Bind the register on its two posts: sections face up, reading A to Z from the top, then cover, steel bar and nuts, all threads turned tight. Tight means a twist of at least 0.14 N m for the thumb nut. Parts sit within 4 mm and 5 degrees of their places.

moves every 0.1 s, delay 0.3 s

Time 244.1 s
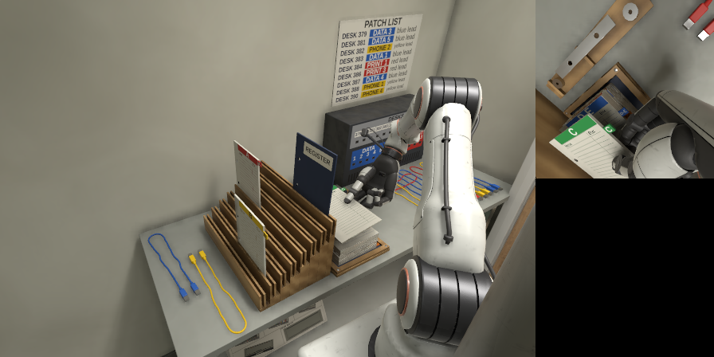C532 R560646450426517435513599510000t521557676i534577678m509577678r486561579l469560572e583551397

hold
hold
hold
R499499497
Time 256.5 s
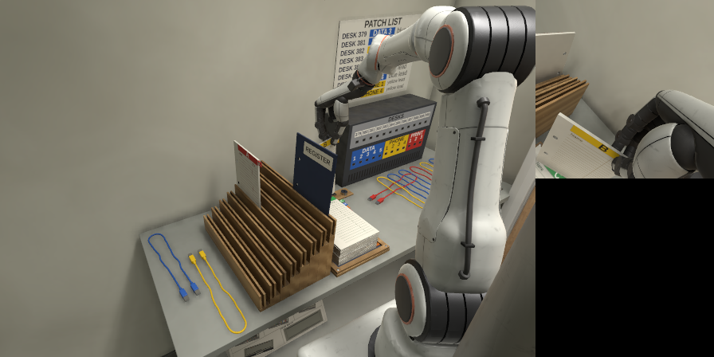C532 R547605477503600498430503571000t521555676i534575678m509576677r486560580l469559572e566520357

R500502498t502520493i497490496m499492496
R500503498499500501500t501507498i499496499m500497499
R502505500495500505500t500499500i500501500m500501500
R504508501489501510500t500499500i500501500m500501500
R506512503483501516500t500499500i500502500m500502500
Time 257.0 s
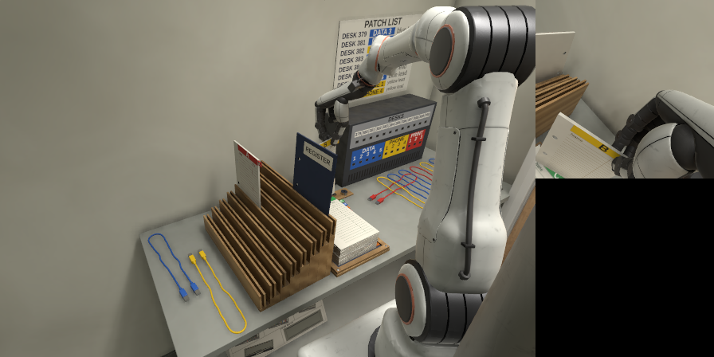C532 R547605477503600498430503571000t521555676i534575678m509576677r486560580l469559572e566520357

R507513504480501520500t500498500i500502500m500502500
R508515505478502521500t500497500i500503500m500503500
R507516504477502522500
R506518503478502522500t501500500i500504500m500503500r500497504l500499502
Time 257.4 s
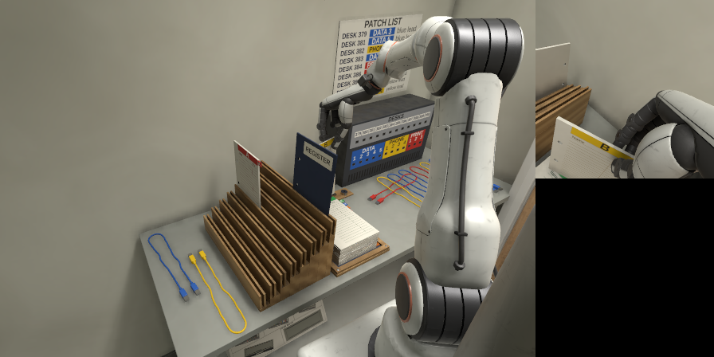C532 R547608477486597480430504571004t521553676i534578678m509578677r486560580l469559572e569524367

R507520503478502522500r500496505l501496504
R507522502477502522500t501500500r500498508l501498507
R506524501477502522500t500499500r500501505l501499505
R504525501478502522500r500501504l500500504
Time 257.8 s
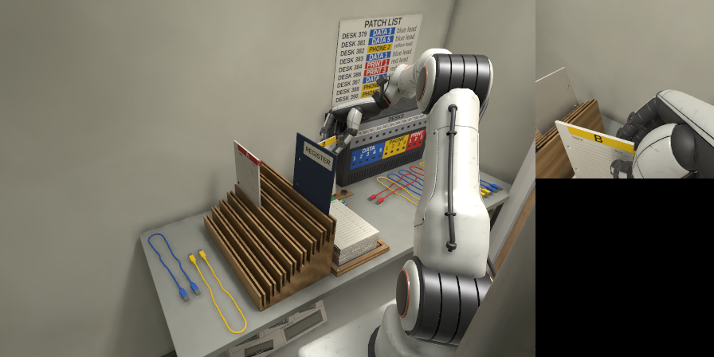C532 R549615478457576452430506571010t521550676i534582678m509582677r486558582l469558574e578540388

R503526500478502521500t499502500i499497500m500498500r500500506l501499506
R503522499482502518500t500504500i499495500m500496500
R502517499486501514500
R500507499493500507500t500504500i500495500m500496500
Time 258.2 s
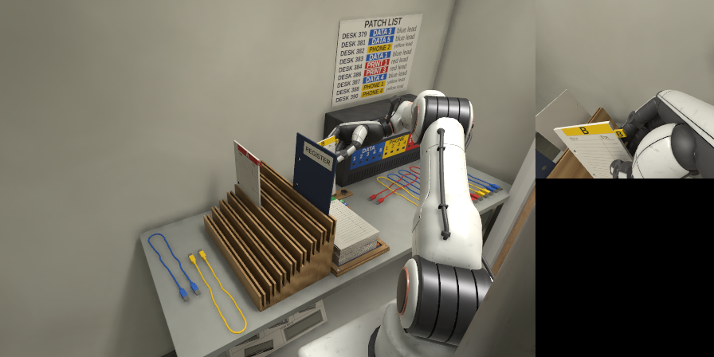C532 R550623478438540433429508570011t522550676i534583678m509582677r486558589l469556581e587563404

R499502498497500502500t500499501i500499500m500496501
Rt500498500m500496500
R500498498t500506498i499497499m500499499l500500499
R503495498498501498500t502518494i498491497m499496496r500500497l500501497
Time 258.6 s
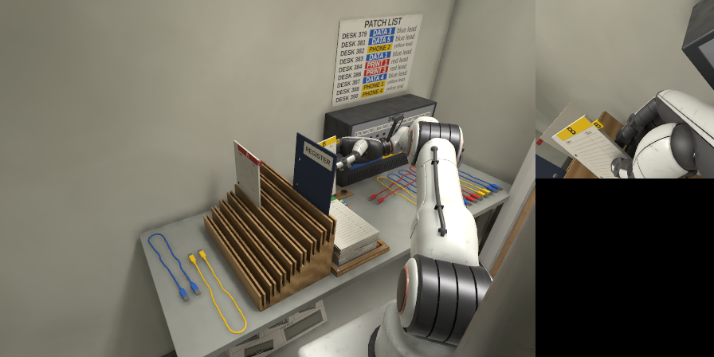C532 R551628478432518429429508570003t521553677i534578679m509578678r486557594l470555585e590579410

R507492497495502495500t503527490i497487495m499491495r500500496l501500496
R512493493488504489500t504528489i497486494m499488494r500500496l501501496
R515498488482506484500t504526490r500500496l501501496
R515503485480507481500r500500496l501501496
